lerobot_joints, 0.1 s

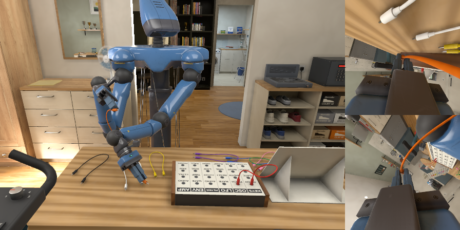R joints 14 30 142 45 -103 125, 542 -172 1147, 80 52 -31, -55 42 -72, 10. L joints -39 50 49 -50 -96 -94, 669 -39 861, 47 60 -65, -80 60 -2, 10. Torso joints 537. Base. Camera 1498 93 1469, -94 0 -35, 0 100 1
{"right_j1.pos": 14.1, "right_j2.pos": 30.2, "right_j3.pos": 142.4, "right_j4.pos": 45.5, "right_j5.pos": -102.8, "right_j6.pos": 125.0, "right_grip.pos": 11, "left_j1.pos": -38.8, "left_j2.pos": 49.9, "left_j3.pos": 48.6, "left_j4.pos": -50.1, "left_j5.pos": -96.2, "left_j6.pos": -94.4, "left_grip.pos": 10, "t1.pos": 536.8, "forward.pos": 0.0, "left.pos": 0.0, "turn_left.pos": 0.0}

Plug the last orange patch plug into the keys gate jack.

{"right_j1.pos": 14.0, "right_j2.pos": 30.2, "right_j3.pos": 142.4, "right_j4.pos": 45.3, "right_j5.pos": -102.8, "right_j6.pos": 125.0, "right_grip.pos": 1, "left_j1.pos": -37.5, "left_j2.pos": 45.1, "left_j3.pos": 65.7, "left_j4.pos": -50.0, "left_j5.pos": -101.7, "left_j6.pos": -98.0, "left_grip.pos": 0, "t1.pos": 536.9, "forward.pos": -0.1, "left.pos": 0.1, "turn_left.pos": 0.0}
